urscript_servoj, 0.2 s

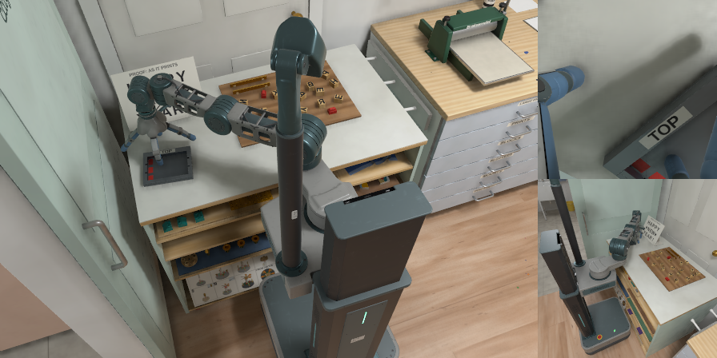R joints -10 -38 82 8 -24 90 -100, 566 452 19, 0 0 -100, -99 13 0, 127, tips 0 -71 157, 124 0 138, 0 76 156, -124 0 138. Torso joints 584. Base. Camera -624 350 1206, 60 -15 -78, -30 -95 -5
servoj([-0.1689, -0.6645, 1.4333, 0.1439, -0.4260, 1.5643, -1.7520])
rq_move(53)
set_thumb([0.000, -0.071, 0.157])
set_index([0.124, 0.000, 0.138])
set_middle([0.000, 0.076, 0.156])
set_ring([-0.124, 0.000, 0.138])
set_torso([0.584])
set_base([0.000, 0.000, 0.0000])

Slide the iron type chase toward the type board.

servoj([-0.1698, -0.6634, 1.4357, 0.1398, -0.4254, 1.5659, -1.7526])
rq_move(61)
set_middle([0.000, 0.070, 0.157])
